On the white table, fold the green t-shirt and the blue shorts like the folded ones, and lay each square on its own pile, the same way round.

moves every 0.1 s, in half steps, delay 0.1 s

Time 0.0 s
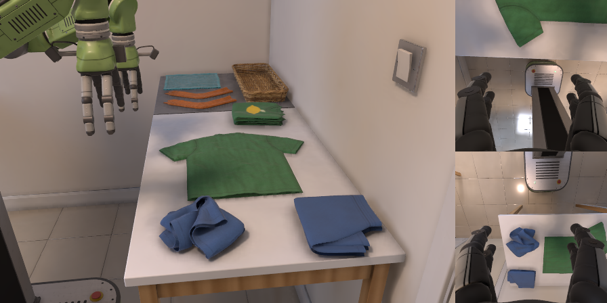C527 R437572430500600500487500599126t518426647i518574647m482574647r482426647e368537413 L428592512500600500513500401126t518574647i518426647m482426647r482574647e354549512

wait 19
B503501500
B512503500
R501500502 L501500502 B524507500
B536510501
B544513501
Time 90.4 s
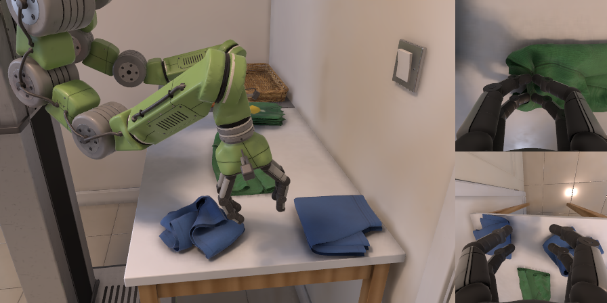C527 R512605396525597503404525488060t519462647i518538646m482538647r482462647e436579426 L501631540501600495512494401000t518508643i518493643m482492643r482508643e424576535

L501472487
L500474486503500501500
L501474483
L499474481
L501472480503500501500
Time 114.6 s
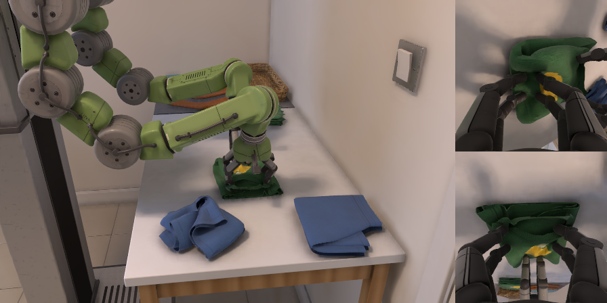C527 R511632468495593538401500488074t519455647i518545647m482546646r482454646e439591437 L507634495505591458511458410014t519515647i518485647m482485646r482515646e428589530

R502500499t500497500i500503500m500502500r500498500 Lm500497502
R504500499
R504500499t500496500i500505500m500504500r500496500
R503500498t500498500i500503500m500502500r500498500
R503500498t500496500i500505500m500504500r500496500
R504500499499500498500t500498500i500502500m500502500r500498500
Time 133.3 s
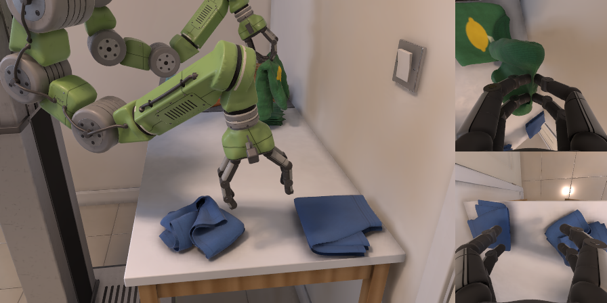C527 R514605409521598503403521488095t519444647i518555647m482556646r482444647e435577429 L533578571552585492584447487000t518510644i518494643m482492643r482508643e446573551

L507498532500492500500
L507500532500492500500
L507500529500494500500
L507498529502494499500
L506500527502494499500
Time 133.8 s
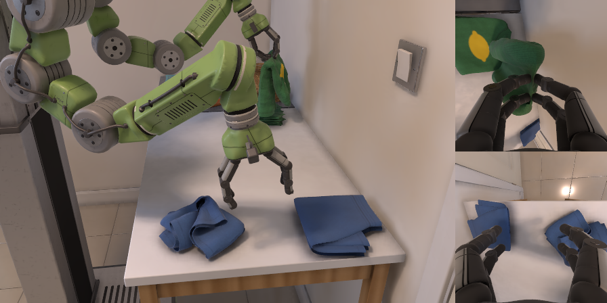C527 R514605409521598503403521488095t519444647i518555647m482556646r482444647e435577429 L536578579552585496585447493000t518510644i518494643m482492643r482508643e449572555

L505500526500494500500
L505500526
L505500526499496498500
L504500524499494498500
L504500521502494499500
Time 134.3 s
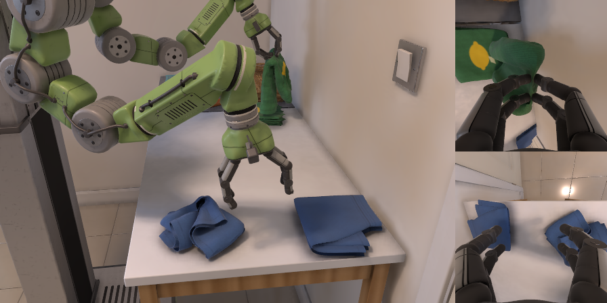C527 R514605409521598503403521488095t519444647i518555647m482556646r482444647e435577429 L537578586553585497585447496000t518510644i518494643m482492643r482508643e450571557

L504500521502496499500
L503500519500496500500
L502500518500496500500
L501498512
hold
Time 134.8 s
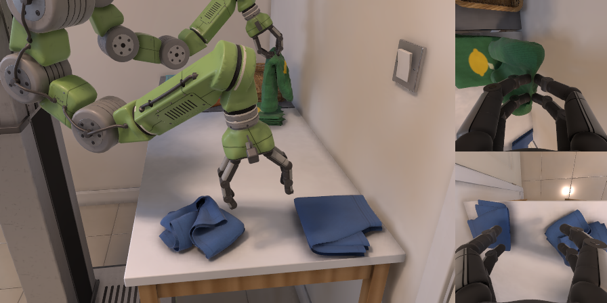C527 R514605409521598502403521488095t519444647i518555647m482556646r482444647e435577429 L539579592553585500585447500000t518510644i518494643m482492643r482508643e451569560

hold
L498498497
hold
hold
hold
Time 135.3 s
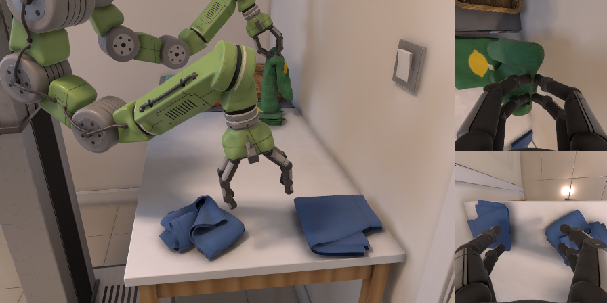C527 R514605409521598502403521488095t519444647i518555647m482556646r482444647e435577429 L539579592553585500585447500000t518510644i518494643m482492643r482508643e451570560

hold
hold
L498498497
hold
L497498499
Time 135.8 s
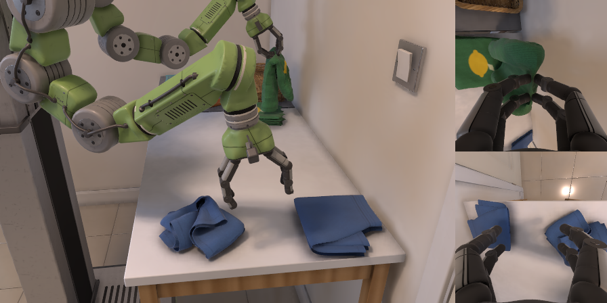C527 R514605409521598502403521488095t519444647i518555647m482556646r482444647e435577429 L539579592553585500585447500000t518510644i518494643m482492643r482508643e451570560

hold
hold
hold
hold
hold
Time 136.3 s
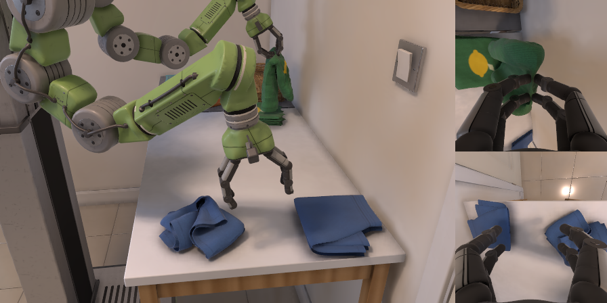C527 R514605409521598502403521488095t519444647i518555647m482556646r482444647e435577429 L539579592553585500585447500000t518510644i518494643m482492643r482508643e451570560

hold
hold
hold
hold
hold
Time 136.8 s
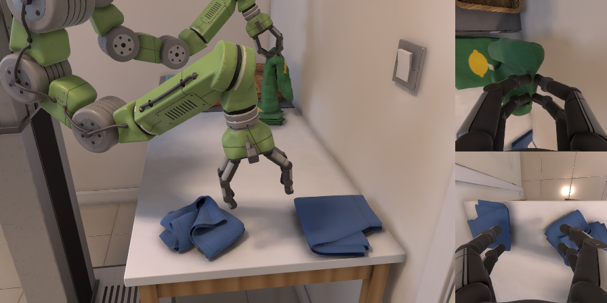C527 R514605409521598502403521488095t519444647i518555647m482556646r482444647e435577429 L539579592553585500585447500000t518510644i518494643m482492643r482508643e451570560

hold
L509498499
L521498498
L526498499
L526498499
L525500498
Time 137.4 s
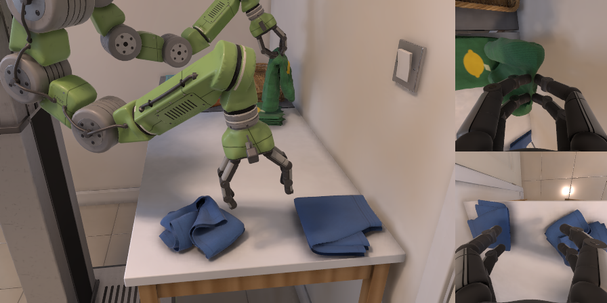C527 R514605409521598502403521488095t519444647i518555647m482556646r482444647e435577429 L544579592553585500585447500000t518510644i518494643m482492643r482508643e455567561

L524500496
L521502498
L517500501
L510502501500502500500
L504504499
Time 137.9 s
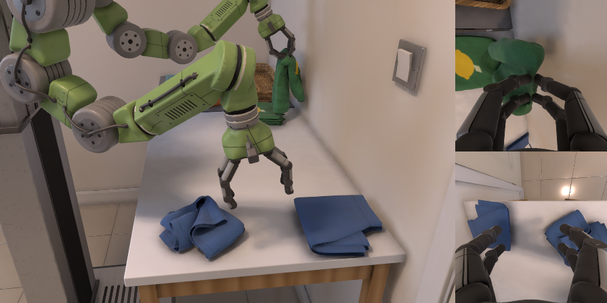C527 R514605409521598502403521488095t519444647i518555647m482556646r482444647e435577429 L550580592553585500585447500000t518510644i518494643m482492643r482508643e459565561

L499514498499500496500
L496524498
L492530498501500494500
L490528499501500494500
L484526501499500496500
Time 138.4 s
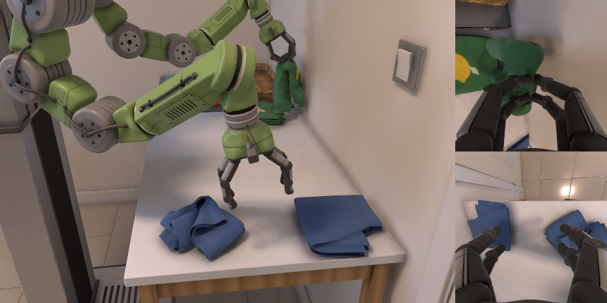C527 R514605409521598502403521488095t519444647i518555647m482556646r482444647e435577429 L550585592555584499584445499000t518510644i518494643m482492643r482508643e456569560

L479522502
L474520501501500497500
L470518498501500497500
L466516499
L466516499499500498500
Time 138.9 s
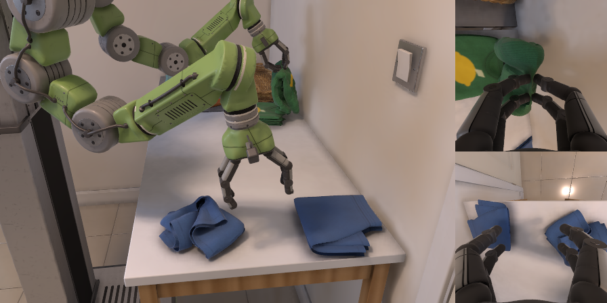C527 R514605409521598502403521488095t519444647i518555647m482556646r482444647e435577429 L545592592557582499582443499000t518510644i518494643m482492643r482508643e450576558

L468518499501500497500
L471518500
L471518500
L474518501
L476520499
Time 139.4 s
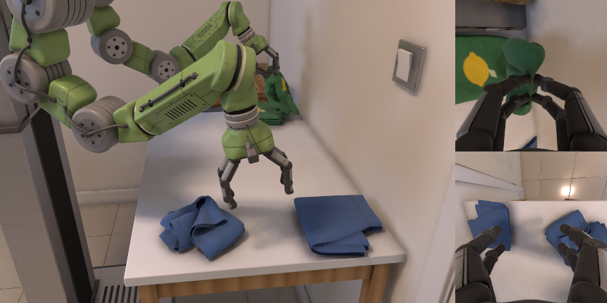C527 R514605409521598502403521488095t519444647i518555647m482556646r482444647e435577429 L536597592559581500581441499000t518510644i518494643m482492643r482508643e441582555

L476518499
L476518499
L476516499
L478516500
L480516499
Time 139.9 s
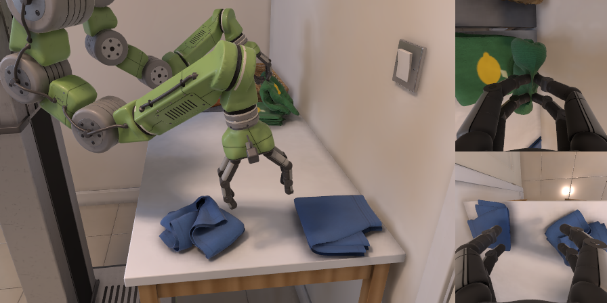C527 R514605409521598502403521488095t519444647i518555647m482556646r482444647e435577429 L530602592559581500581441499000t518510644i518494643m482492643r482508643e436585553

L481516501
Re502498499 L481514501e488518496
L483512499
L484512498
L486510500
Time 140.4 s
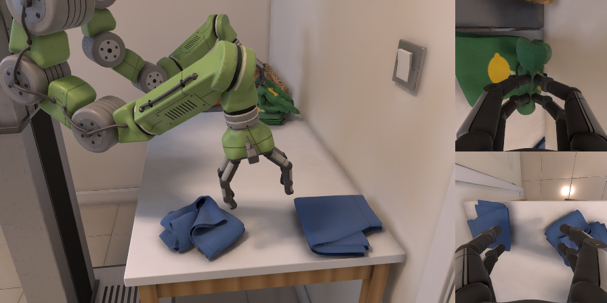C527 R514605409521598502403521488095t519444647i518555647m482556646r482444647e435577429 L526607592559581500581441499000t518510644i518494643m482492643r482508643e432589552

L486510500
L492506498
hold
hold
hold
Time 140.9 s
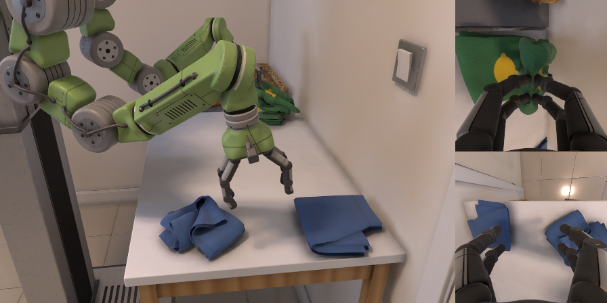C527 R514605409521598502403521488095t519444647i518555647m482556646r482444647e435577429 L523609592558581500581442499000t518510644i518494643m482492643r482508643e430590551

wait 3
L494502502
L491506501
L488508501498500501500
L486508500
L486510500499500503500
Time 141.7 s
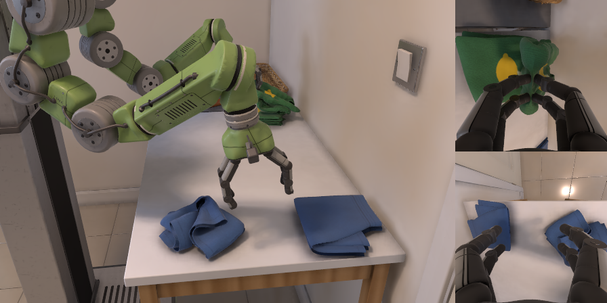C527 R514605409521598502403521488095t519444647i518555647m482556646r482444647e435577429 L522610593558581499581442499000t518510644i518494643m482492643r482508643e429590550

L486512500
L484512501499500503500
L484512501
L483512499501500502500
L483514499501500504500
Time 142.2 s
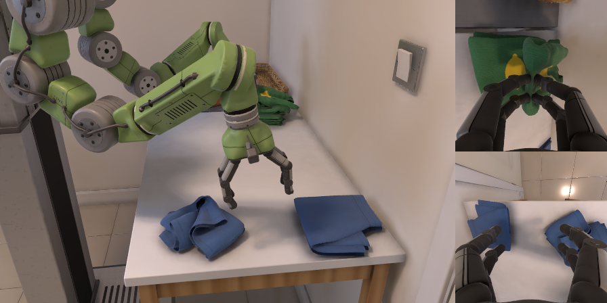C527 R514605409521598502403521488095t519444647i518555647m482556646r482444647e435577429 L518614593557582499582443499000t518510644i518494643m482492643r482508643e427591549

L481514501
L481514501499500503500
L481514501499500503500
L481514501501500504500
L480514499
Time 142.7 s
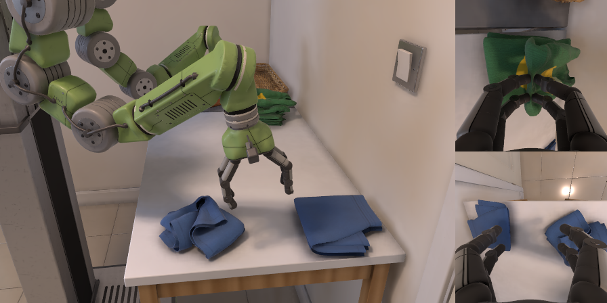C527 R514605409521598502403521488095t519444647i518555647m482556646r482444647e435577429 L514618593554584499584446499000t518510644i518494643m482492643r482508643e424593548

L482514498499500503500
L483514499501500504500
L484514501501500504500
L486512500
L486512500
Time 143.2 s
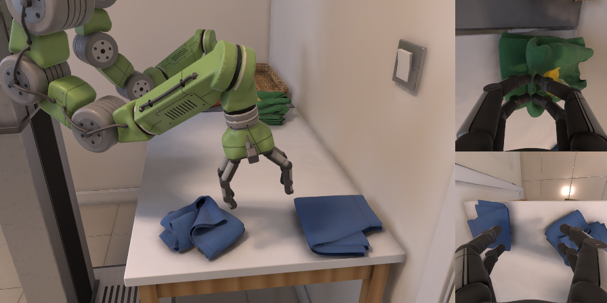C527 R514605409521598503403521488095t519444647i518555647m482556646r482444647e435577429 L509623593551586499586449499000t518510644i518494643m482492643r482508643e421594546

L486510500
L487510499
L490510499
L492508498
L494504499
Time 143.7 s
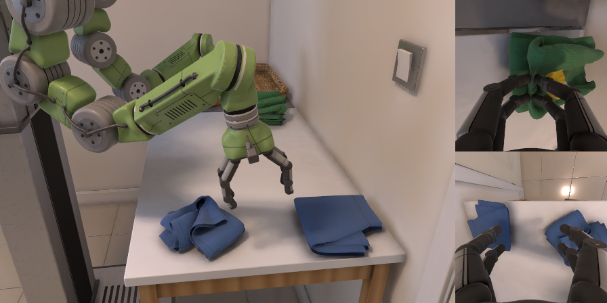C527 R513605409521598503403521488095t519444647i518555647m482556646r482444647e435577429 L506626593551586499586449499000t518510644i518494643m482492643r482508643e419595545

hold
hold
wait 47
L496500501499500503500
L493500500
L490498499501500504500
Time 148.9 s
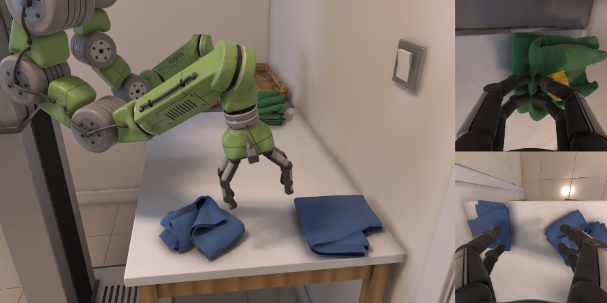C527 R514605409521598502403521488095t519444647i518555647m482556646r482444647e435577429 L505627593550587499587450499000t518510644i518494643m482492643r482508643e419595545

L488498501501500504500
L488498501501500504500
L488498501501500504500
L490498499501500504500
L490500499501500504500
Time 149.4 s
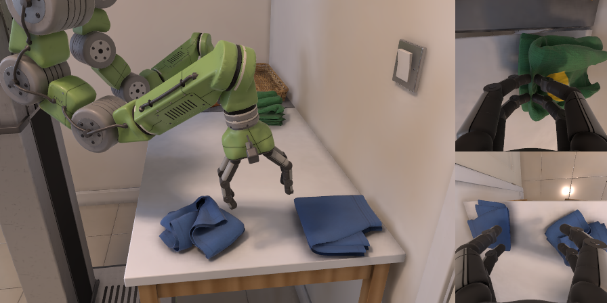C527 R514605409521598503403521488095t519444647i518555647m482556646r482444647e435577429 L503626593546589499589454499000t518510644i518494643m482492643r482508643e419594545

L490500499501500504500
L490500499501500504500t500477487i500530481m500531480r500468480
L490500499501500504500i500529482m500530482r500469481
L490500499501500504500t500478488i500528483m500529482r500470482
L490496499499500506500t500484492i500521489m500522488r500478488
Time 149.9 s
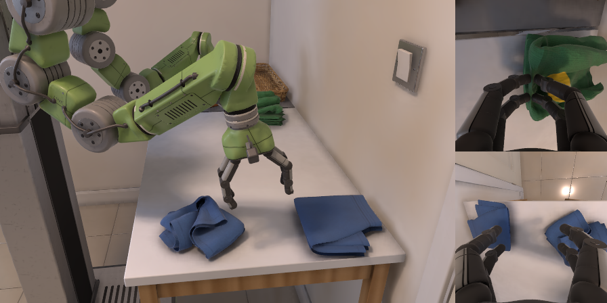C527 R514605409521598503403521488095t519444647i518555647m482556646r482444647e435577429 L500627593542591500591458498000t518510644i518494643m482492643r482508643e419594545

L492494498499500506500t500497499i500503499m500505498r500495498
L493496500500500507500t500506502i500491503m500492503r500507503
L493498500500500507500t500508502i500488504m500490503r500510503
L493496500500500507500t500511502i500484504m500486503r500514503
L493496500500500507500t500505501i500493502m500494502r500507502
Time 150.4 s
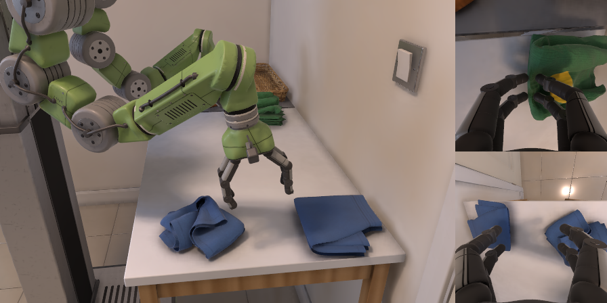C527 R514605409521598502403521488095t519444647i518555647m482556646r482444647e435577429 L498626593536593499593464499018t518517646i518483646m482484646r482516646e421593546

L493498500500500507500t500505500i500494500m500494500r500506500
L493498500500500507500t500502500i500498500
L493496500502500506500t500505500i500495500m500495500r500505500
L493498500501500504500m500496500r500504500
hold
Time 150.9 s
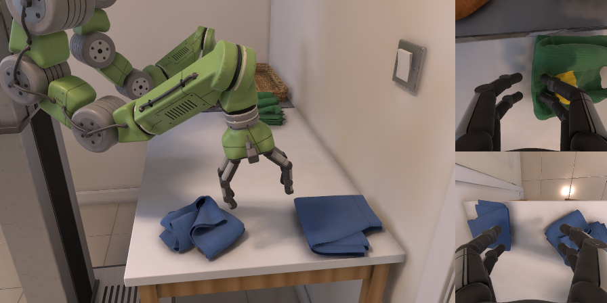C527 R514605409521598502403521488095t519444647i518555647m482556646r482444647e435577429 L497626593531595500595469498030t518523647i518477647m482477647r482523647e422592546

hold
hold
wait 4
L502490499t500498500i500502500m500502500r500498500
L506484498t500493498i500512497m500510497r500490497
L511480498t500482494i500526490m500525491r500475491
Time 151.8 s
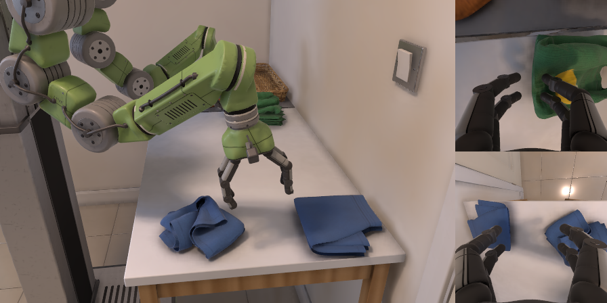C527 R514605409521598502403521488095t519444647i518555647m482556646r482444647e435577429 L497625593531595499595469499032t518524647i518476647m482476646r482524646e422591547

L513478498t500473488i500538480m500537481r500463481
L514476500t500474487i500535479m500535480r500465480
L509482499t500509506i500485508m500488507r500512507
L504490499t500510505m500487507r500513507
Le507516503
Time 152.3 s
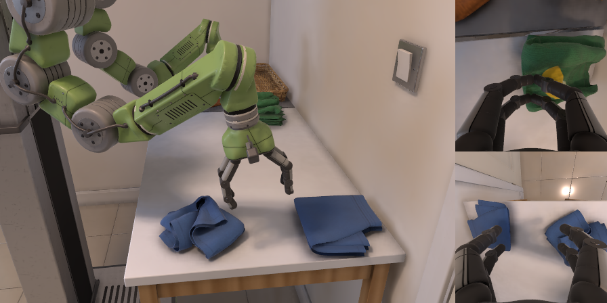C527 R514605409521598502403521488095t519444647i518555647m482556646r482444647e435577429 L500620593530595499595470499000t518511644i518495642m482492643r482508643e425589549

hold
hold
hold
L503492498499494503500
L509486499499488503500
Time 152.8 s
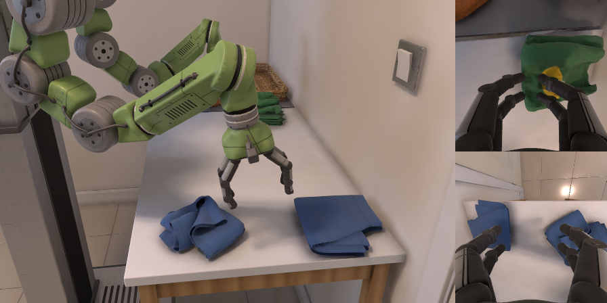C527 R513605409521598502403521488095t519444647i518555647m482556646r482444647e435577429 L501619593530595500595470500020t518518646i518482647m482482646r482518646e427590549

L513482498501484504500
L512482499499482506500
L513480498499482506500
L514478500499480506500
L513480498498478508500
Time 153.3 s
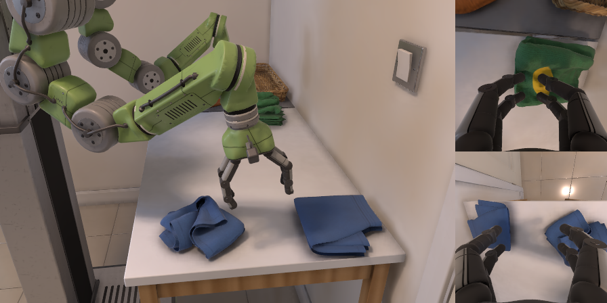C527 R514605409521598502403521488095t519444647i518555647m482556646r482444647e435577429 L504615593525597503596474515020t518518646i518482647m482482646r482518646e431588550

L515480497498478508500
L516482499498478508500
L516484499498476508500
L516486499498474504500
L516488499497474502500
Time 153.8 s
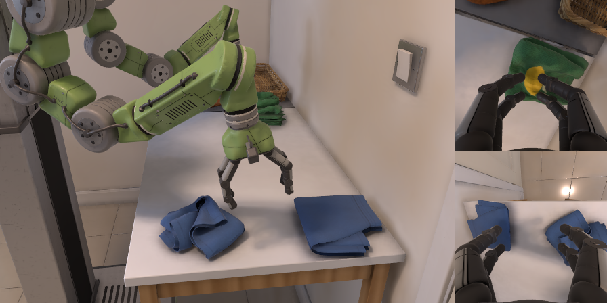C527 R514605409521598502403521488095t519444647i518555647m482556646r482444647e435577429 L509610593517598506591482536020t518518646i518482647m482482646r482518646e438583553

L514490500496472501500
L513492498494470499500
L514492500494470499500
L514492500494472499500
L513492498494472499500
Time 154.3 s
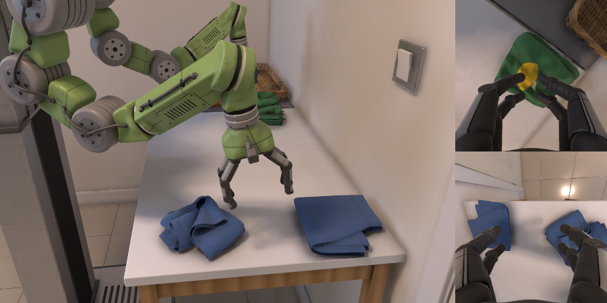C527 R514605409521598502403521488095t519444647i518555647m482556646r482444647e435577429 L514608593515599506576485563020t518518646i518482647m482482646r482518646e444580555

L513492498494470499500
L514492500494470499500
L513494501494470499500
L512492499494470499500
L512494499494472499500
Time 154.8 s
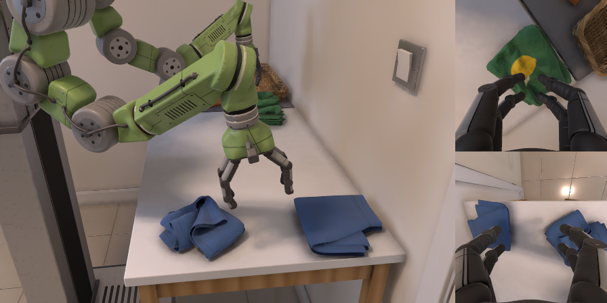C527 R514605409521598502403521488095t519444647i518555647m482556646r482444647e435577429 L518607593514599504555489583020t518518646i518482647m482482646r482518646e449578556

L512494499494472499500
L510494501494472499500
L507494500496474498500
L507496500496474498500
L507496500494476499500
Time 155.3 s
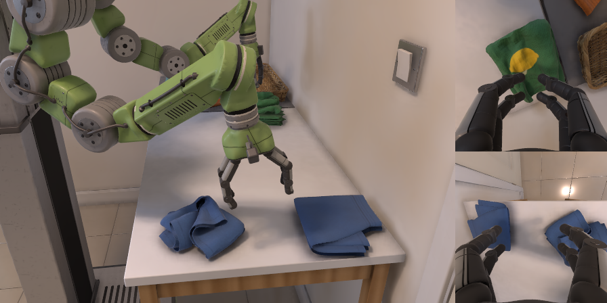C527 R514605409521598502403521488095t519444647i518555647m482556646r482444647e435577429 L521606593514599503532492595020t518518646i518482647m482482646r482518646e451577558

L507496500494476499500
L506496498497478499500
L504496499497480499500
L504496499497480499500
L503498501497482499500
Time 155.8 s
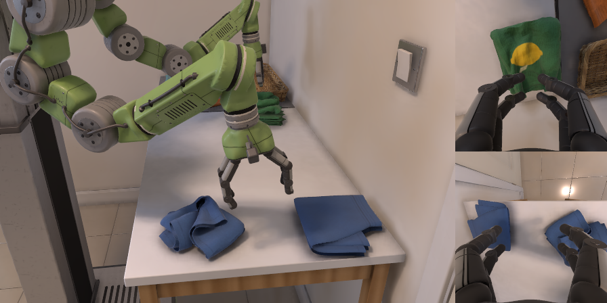C527 R514605409521598502403521488095t519444647i518555647m482556646r482444647e435577429 L523605593514599503513496599020t518518646i518482647m482482646r482518646e453577558

L503498501497484499500
L502498499497486499500
L501500497497492499500
L499498498
hold
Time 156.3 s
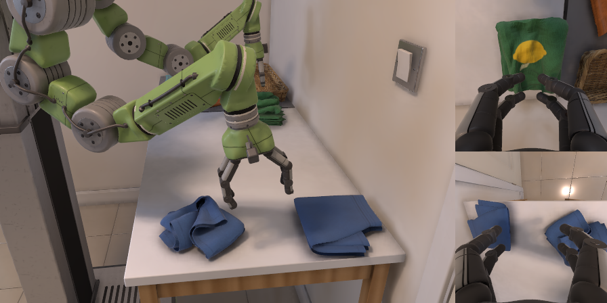C527 R514605409521598502403521488095t519444647i518555647m482556646r482444647e435577429 L524605593513599502501498600020t518518646i518482647m482482646r482518646e454576559

hold
L502504499t500502500i500498499m500498500r500502500
L507510500499500503500t500503500i500497499m500497500r500503500
L510516501501500504500t500504500i500496500m500496500r500504500
L512518499501500504500
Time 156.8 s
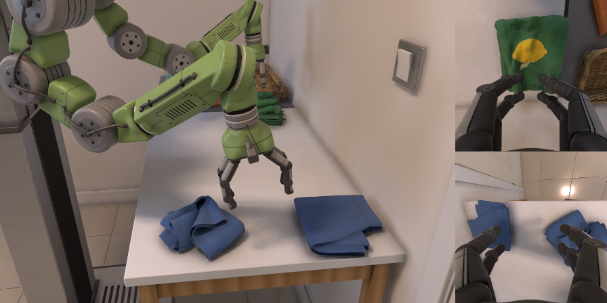C527 R513605409521598502403521488095t519444647i518555647m482556646r482444647e435577429 L525607593512599501501498600024t518520646i518480646m482481646r482520646e455576559

L511520498499500506500t500503500i500496500m500496500r500504500
L509522499499500506500i500497500
L508524497499500506500
L506524498501500504500
L504526499501500504500
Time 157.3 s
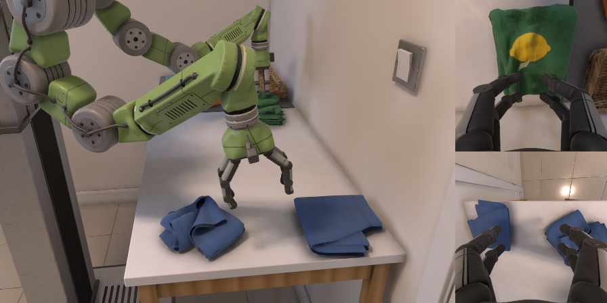C527 R514605409521598502403521488095t519444647i518555647m482556646r482444647e435577429 L528614593506600500501499600031t518524646i518476646m482476647r482524647e459575559

L503524498499500506500
L502524496499500506500
L502522499501500504500
L499520498
L499514498499500503500t500503500i500497500m500497500r500502500
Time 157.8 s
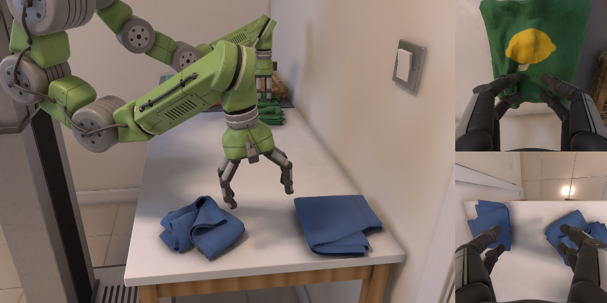C527 R514605409521598502403521488095t519444647i518555647m482556646r482444647e435577429 L530621593501600500501500600032t518524646i518476646m482476647r482524647e461574560

L499508498
Li500498500m500498500r500502500
hold
Lt500503500i500497500m500497500r500503500
Lr500503500
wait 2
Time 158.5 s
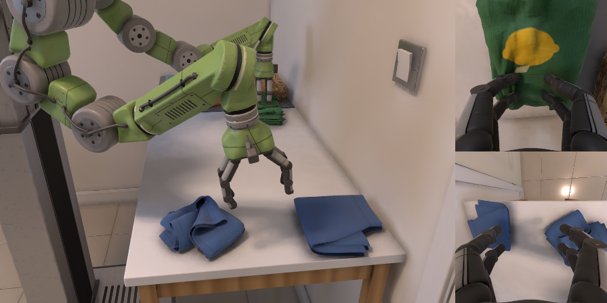C527 R514605409521598502403521488095t519444647i518555647m482556646r482444647e435577429 L530622592500600500501500600042t518529646i518471647m482471647r482529647e461574559

Lt500503500i500497500m500497500r500503500
L497500499
hold
hold
L499498498t500503500i500497500m500497500r500503500
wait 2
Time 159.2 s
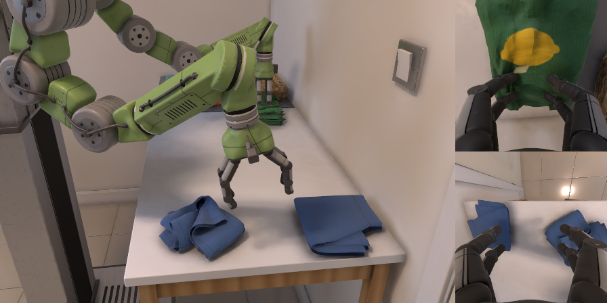C527 R514605409521598502403521488095t519444647i518555647m482556646r482444647e435577429 L530623592500600500501500600050t518534646i518467647m482467647r482533647e461574559

hold
Lt500503500i500497500m500497500r500503500
Li500496500r500503500
L497500499i500497500r500503500
hold
Lt500503500i500497500m500497500r500503500
L499498498i500496500m500497500r500503500
Lm500497500r500503500
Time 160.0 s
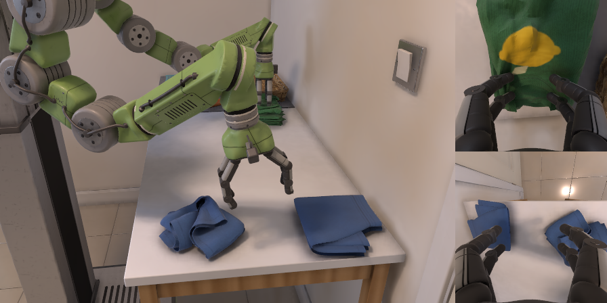C527 R514605409521598502403521488095t519444647i518555647m482556646r482444647e435577429 L530623592500600500501500600060t518538646i518463646m482462646r482538647e461574559

Li500498500
Lt500502500i500497500m500497500r500503500
Lt500503500i500496500m500497500r500503500
L497500499i500495500m500497500r500503500
Li500497500
Lt500502500i500498500m500497500r500503500
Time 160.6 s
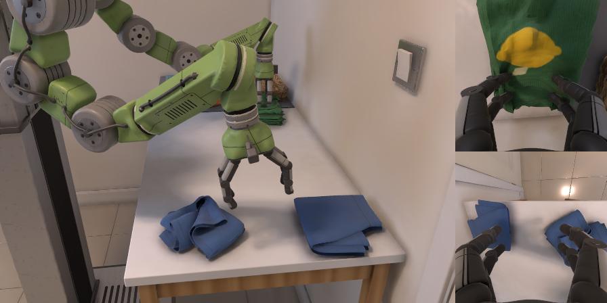C527 R514605409521598502403521488095t519444647i518555647m482556646r482444647e435577429 L530623592500600500501500600067t518541646i518458646m482459646r482541646e461574559

Lt500503500i500498500m500497500r500503500
Lm500497500r500503500
Lt500503500i500498500
Li500498500m500498500r500502500
Lt500503500i500496500m500496500r500504500
L499500498m500497500
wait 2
Li500498500r500501500
Lt500502500i500496500m500498500r500502500
Lt500504500i500494500m500496500r500503500
hold
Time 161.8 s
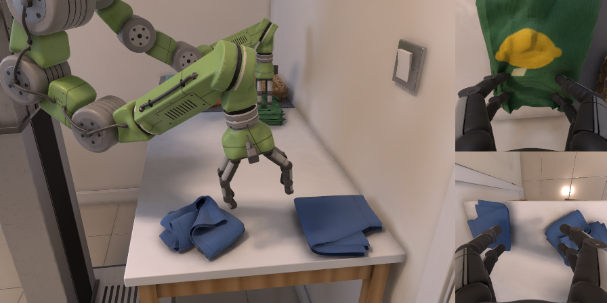C527 R514605409521598502403521488095t519444647i518555647m482556646r482444647e435577429 L530623592500600500501500600077t518547646i518453646m482454646r482547647e461574559

Li500495500
Li500498500m500498500r500503500
Lt500503500i500497500m500497500r500505500
Lr500506500
hold
Lm500498500r500504500
